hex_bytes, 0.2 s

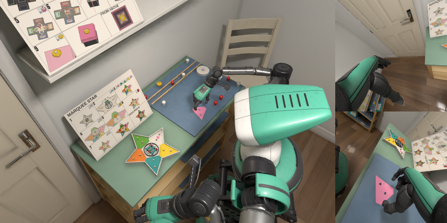R 190 1098 917, 1 100 1, -79 2 -62, 43, tips 16 7 119, 15 87 120, 6 44 74, -10 40 66, -21 39 59. L -23 731 207, 0 100 0, 100 0 -4, 96, tips 15 12 123, 21 -106 124, 4 -106 125, -13 -107 122, -28 -104 102. Base. Camera 1158, 0 78 62, 100 0 0

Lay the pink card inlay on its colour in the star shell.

8027FA80A8008008008C1800800800800800800800800800800800800800800800800800800800800800000800800800800800800800800800800800800800800800800800800
